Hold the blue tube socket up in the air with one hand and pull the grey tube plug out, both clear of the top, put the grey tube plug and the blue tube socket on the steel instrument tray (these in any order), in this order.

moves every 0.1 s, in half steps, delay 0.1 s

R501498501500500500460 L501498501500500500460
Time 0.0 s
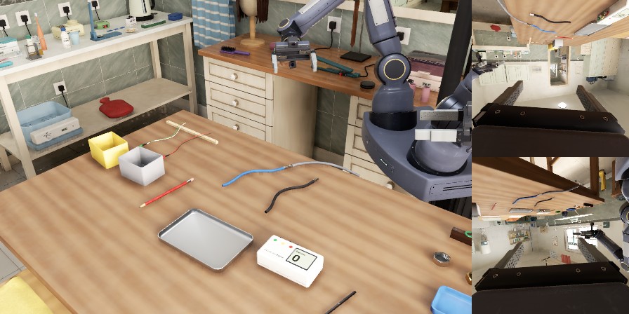C531 R541618574498525403600498498110e605559641 L590606452410517541457490410110e661553490

R502502496505500506460 L499500501493502501460
R502506487512502516460 L496502504483504502460
R503514473523502528500 L488504505467510503500
R503520462535502541460 L483504511452514504460
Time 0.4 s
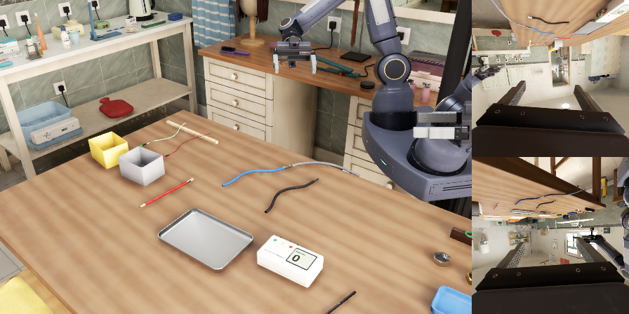C531 R541620571495533406600509497090e608558640 L588607453412520542454479414085e661553491

R503522453543498547460 L477506510442518505460
R503524453549496550460 L478506512437522506460
R502526455550494546468 L477508510439526507500
R502526455553490546500 L475506512439528507500
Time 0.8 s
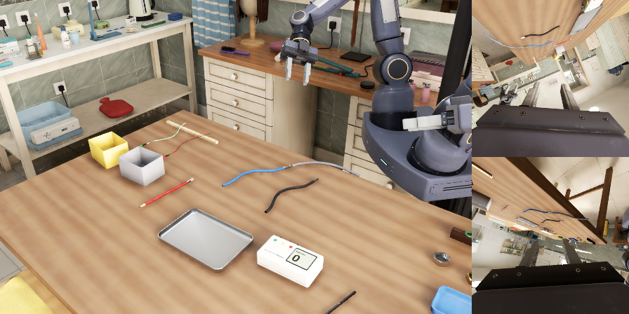C531 R541625561482558421591540509033e614555638 L583608455417535543445444438030e665554492

R502522455555486542500 L475508512440528506500
R503520456556484541500 L477506510440532506500
R503520456554480538500 L478506512443534506500
R503522453555476536500 L477506510444536508500
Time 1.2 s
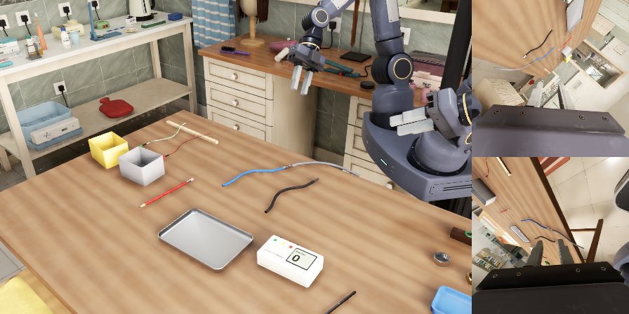C531 R541630552470578444574555537030e612554633 L578610457425549544438424480030e666554491

R503522453557472532500 L478506512444538508500
R502518455554468529500 L477506510447540508500
R502520452554462526500 L477506513449544506500
R505520449553458525500 L477508513450544505500
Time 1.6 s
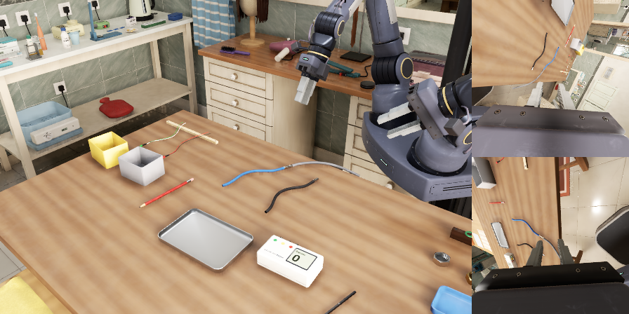C531 R542634541463587469550547573030e604554620 L573612459434562543444422527030e664555488

R506520448546454520500 L478506512452546506500
R507518445543448517500 L478504512454548507500
R505518446538444514500 L478504512456550505500
R507520442532440514500 L478506512456550505500
